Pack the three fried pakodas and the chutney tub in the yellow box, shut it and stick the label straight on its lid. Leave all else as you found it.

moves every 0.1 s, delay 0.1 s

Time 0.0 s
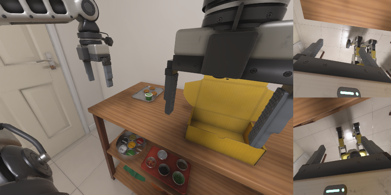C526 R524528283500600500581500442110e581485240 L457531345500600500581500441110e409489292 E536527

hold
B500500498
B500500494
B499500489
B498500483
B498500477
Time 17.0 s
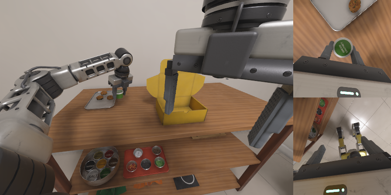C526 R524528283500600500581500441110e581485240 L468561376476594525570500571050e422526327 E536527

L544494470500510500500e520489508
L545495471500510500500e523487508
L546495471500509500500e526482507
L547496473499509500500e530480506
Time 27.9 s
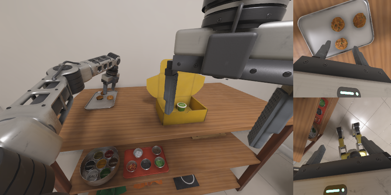C526 R524528283500600500581500441110e581485240 L438569409469594513537500593065e436524333 E536527

L501524500
L500523500
L500518500
L500513500
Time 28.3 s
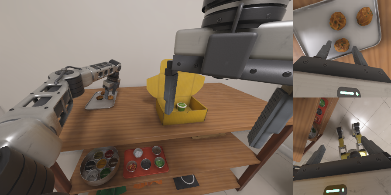C526 R524528283500600500581500442110e581485240 L438578409468594513537500593064e435528333 E536527

L500507500
hold
hold
L500499500500500500477
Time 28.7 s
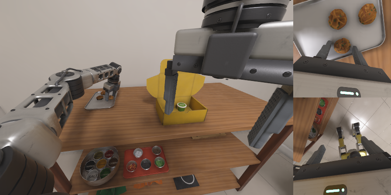C526 R524528283500600500581500441110e581485240 L438580409469594513537500593064e435529333 E536527

hold
hold
hold
L500499500
L500491500
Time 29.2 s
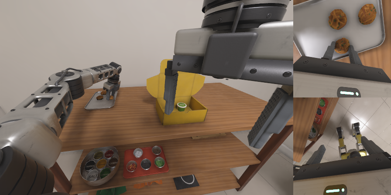C526 R524528283500600500581500441110e581485240 L438580409468594513537500593041e435529333 E536527

L500483500
L501480500
L500482500
L500489500
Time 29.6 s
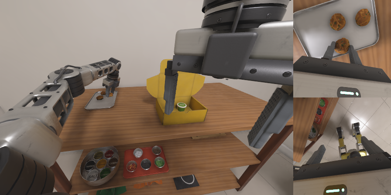C526 R524528283500600500581500441110e581485240 L439573409469594513537500593041e436527333 E536527

hold
hold
hold
L501491497500503500500
L504483492500506500500e487490494
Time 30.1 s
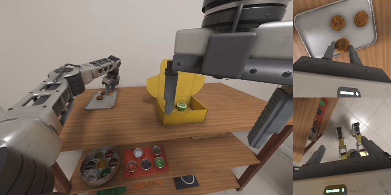C526 R524528283500600500581500441110e581485240 L438571409469594513537500593041e436526333 E536527

L513484480500508500500e476491490
L522491468500510500500e469496487
L529493462500511500500
L533493459499512500500
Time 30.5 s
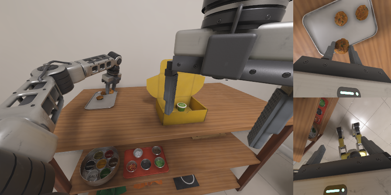C526 R524528283500600500581500441110e581485240 L445565399470594517549499587041e424523327 E536527

L536491459499513500500
L538491460499513500500
L540491461499512500500
L542490462500512500500e504493501
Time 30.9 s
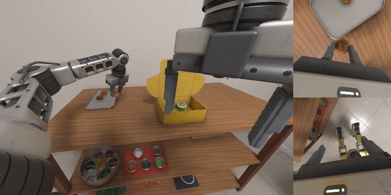C526 R524527283500600500581500441110e581485240 L459562384473594522563500577041e420523325 E536527

L544490464500513499500e509490503
L545490466499513499500e516489506
L547491469499513500500e522488508
L549491472499512500500e528485509
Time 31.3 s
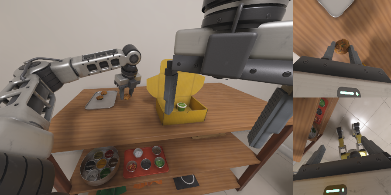C526 R524528283500600500581500441110e581485240 L480557366479594527578500562041e426518327 E536527

L551493476499512500500
L553494480500512500500
L554498488500513499500
L555501497500513499500
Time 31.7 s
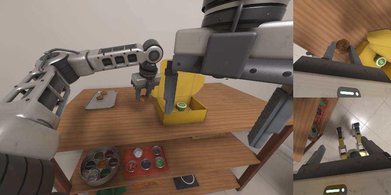C526 R524528283500600500581500441110e581485240 L502554356484594531588500547041e443513331 E536527

L553507508500512500500
L550513518500512500500e542500503
L543520528500513499500
L534526535500513499500
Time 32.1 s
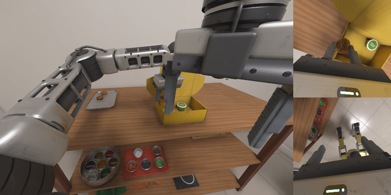C526 R524528283500600500581500441110e581485240 L525558361490594533596500530041e461514333 E536527

L523532532500511500500
L513535524501508500500
L505533514501505500500
L500528506
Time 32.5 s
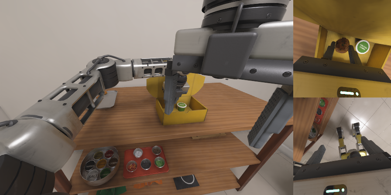C526 R524528283500600500581500442110e581485240 L534572372494594534599501515041e467522335 E536527

L499521502
L499515501e498502500
L500508500e499500500
L500502500500500499515
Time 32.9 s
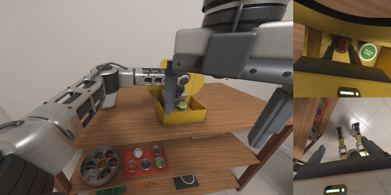C526 R524527283500600500581500441110e581485240 L534580373495594534599501515041e467524335 E536527

hold
L499501500500500500500
hold
hold
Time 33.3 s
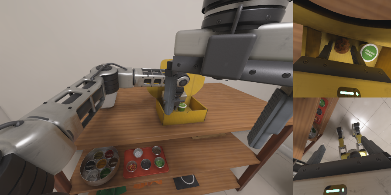C526 R524528283500600500581500441110e581485240 L534580373495594534599500514056e467524335 E536527

L500489500
L500477500
L499465499
L496459496500499500500
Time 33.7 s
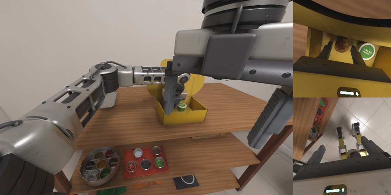C526 R524528283500600500581500441110e581485240 L534574373495594534599500514056e467521335 E536527

L488456489499498500500e488478495
L478458483499497500500
L470461481499497500500
L465465481499497500500
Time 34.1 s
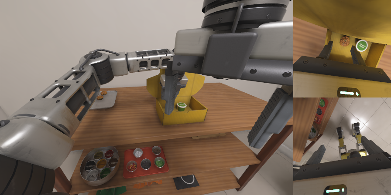C526 R524528283500600500581500441110e581485240 L528557369495594533599500517056e462514333 E536527

L460470484499497500500
L456474488499497500500
L452481495498496500500
L450487502498496500503e460502491
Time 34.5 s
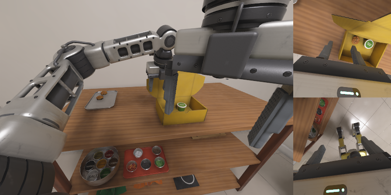C526 R524528283500600500581500441110e581485240 L509543362494595532598499522056e442511330 E536527

L449494510499496500500
L450500516499497500500
L452506522499497501500
L455510527499496501504
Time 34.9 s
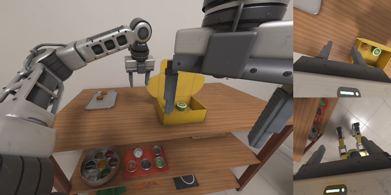C526 R524528283500600500581500441110e581485240 L490540366493595530596499526059e430513327 E536527

L457513529499496500500
L458514530499496500500e482510493
L459515531499496500500
L461515532500496500503
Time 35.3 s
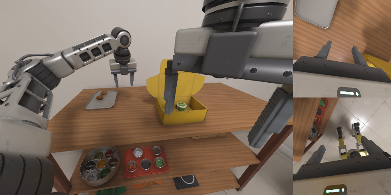C526 R524528283500600500581500442110e581485240 L469546379491596527595500532063e419520324 E536527

L461516532500496500500
L461516532499496500500
L460516531499496500500
L459516530500496500503
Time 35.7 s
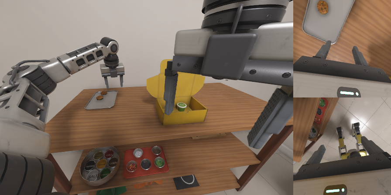C526 R524528283500600500581500441110e581485240 L451554393490596525592500538066e417524324 E536527

L458515528500496500500
L458514526500496500500e506498504
L458515522500496500500
L460515518500496500500
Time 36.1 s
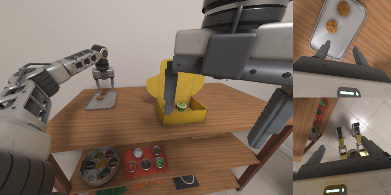C526 R524528283500600500581500441110e581485240 L433560405489597523590500544069e419524325 E536527

L470517511500497500500
L484516505500498500500
L493510501
hold
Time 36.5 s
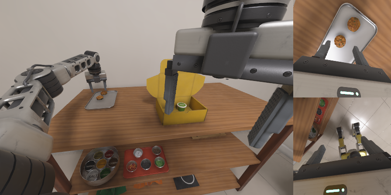C526 R524528283500600500581500441110e581485240 L421567409488597522588500547069e420526326 E536527

hold
hold
L500509500500500500494
L499519500500500500493
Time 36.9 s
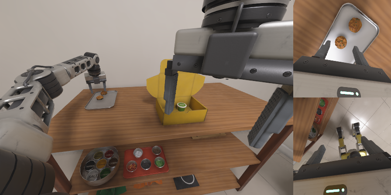C526 R524528283500600500581500441110e581485240 L421568409488597523588500547069e420527326 E536527

L498524500
L499523500
L500518499
L500513499
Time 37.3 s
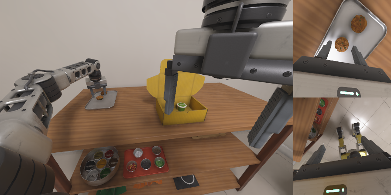C526 R524528283500600500581500442110e581485240 L421577409487597522588500547062e418530325 E536527

L500507500
hold
hold
L500499500500500500477
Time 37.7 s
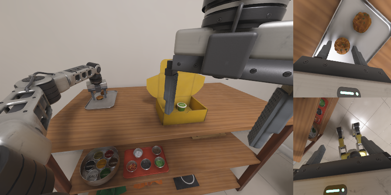C526 R524528283500600500581500441110e581485240 L421580409488597522588500547062e418531325 E536527

hold
hold
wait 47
L500499500
L500491500
